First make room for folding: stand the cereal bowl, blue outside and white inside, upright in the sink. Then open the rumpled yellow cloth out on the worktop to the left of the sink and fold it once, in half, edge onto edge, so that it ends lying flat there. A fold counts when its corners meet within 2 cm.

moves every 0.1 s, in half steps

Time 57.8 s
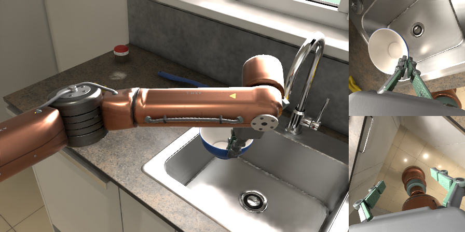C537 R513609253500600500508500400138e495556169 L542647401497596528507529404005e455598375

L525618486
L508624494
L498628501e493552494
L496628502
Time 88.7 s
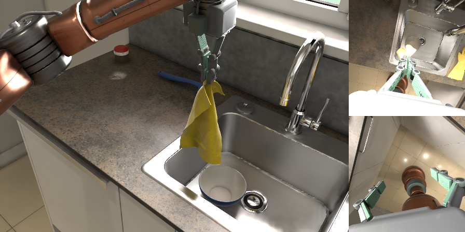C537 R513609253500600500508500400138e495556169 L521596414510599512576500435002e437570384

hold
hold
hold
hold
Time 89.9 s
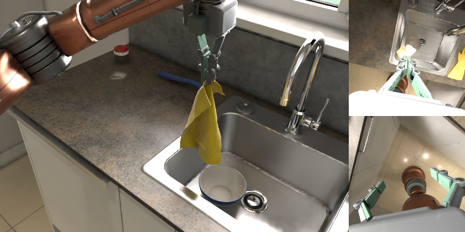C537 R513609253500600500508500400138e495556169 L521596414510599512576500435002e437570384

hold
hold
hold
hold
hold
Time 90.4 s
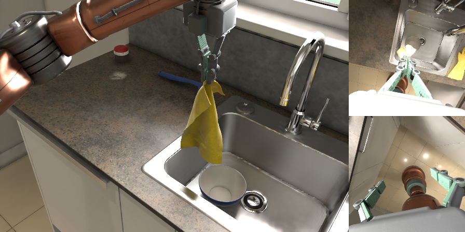C537 R513609253500600500508500400138e495556169 L521596414510599512576500435002e437570384

L500510500500492500500
L500522500500484500500
L500540500498472501500
L499550498498464501500
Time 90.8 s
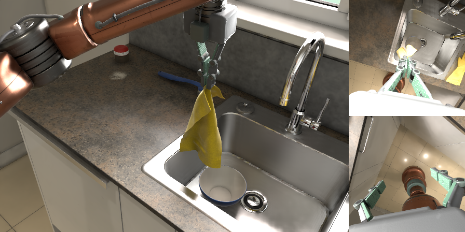C537 R513609253500600500508500400138e495556169 L521601414508599512583500445002e437571385

L499558498498458501500
L499558498500456500500
L502558499500456500500
L500560500500456500500
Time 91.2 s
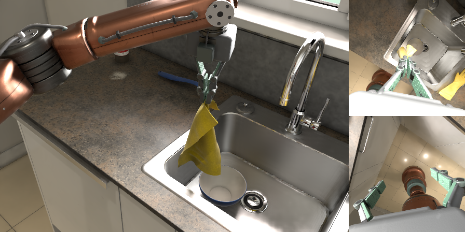C537 R513609253500600500508500400138e495556169 L521612414504599514595500469002e436575386

L495558503500456500500
L485556509502456499500
L462550527502456499500
L441544545500456500500e449502519
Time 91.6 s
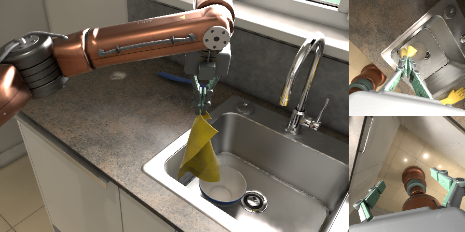C537 R513609253500600500508500400138e495556169 L518622417500599515600500496002e434579387

L423538558499458498500e436490523
L416536566499460498500
L411538566499466498500
L411536566497476499500
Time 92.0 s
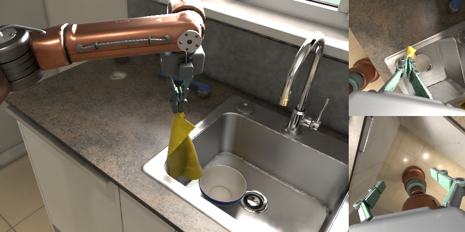C537 R513609253500600500508500400138e495556169 L503629428498599514598499520002e421577391

L411536564496492497500
L411536564496508495500
L410536562496520491500
L410536562496528491500
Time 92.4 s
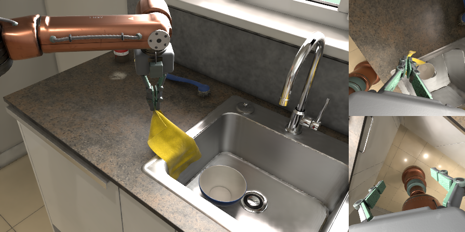C537 R513609253500600500508500400138e495556169 L487636440502599511599496515002e407573393

L410536562495532489500
L410536562497534488500
L412536563497534488500
L410536562497536488500
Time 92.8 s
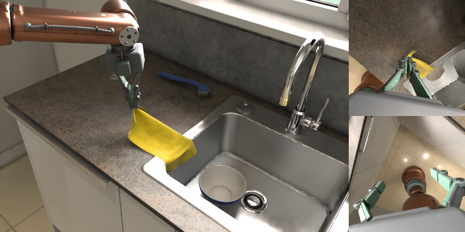C537 R513609253500600500508500400138e495556169 L471643452511599507599490494002e395564392

L411536561498538486500
L413536560497538484500
L417534559499540483500
L419534558499540483500
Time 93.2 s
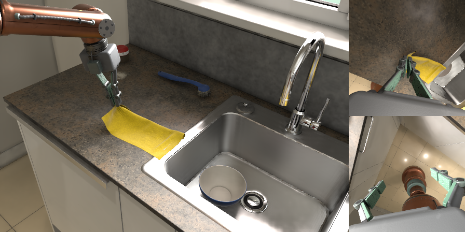C537 R513609253500600500508500400138e495556169 L455650463522598501593479471002e391562391

L420534555501540482500
L422536554501538482500
L428536549501532484500
L436534543500526487500
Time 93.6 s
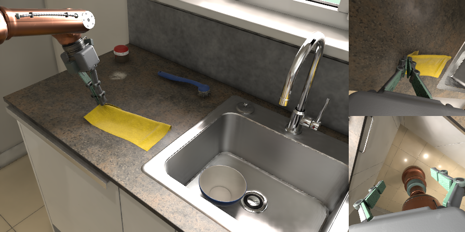C537 R513609253500600500508500400138e495556169 L442656472533594495582469452002e394569393

L447532538500520491500
L457528531501514493500
L471518518500508496500
L485508507
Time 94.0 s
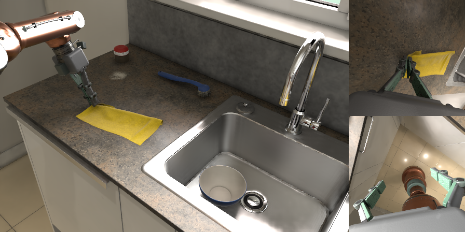C537 R513609253500600500508500400138e495556169 L435661477536593492577465446002e400583395

hold
hold
hold
L500500500500500500516
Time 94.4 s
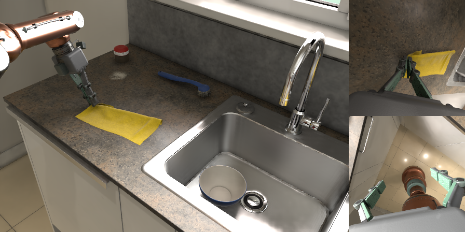C537 R513609253500600500508500400138e495556169 L435661477536593492577466446002e401584395

hold
L499498498
hold
hold
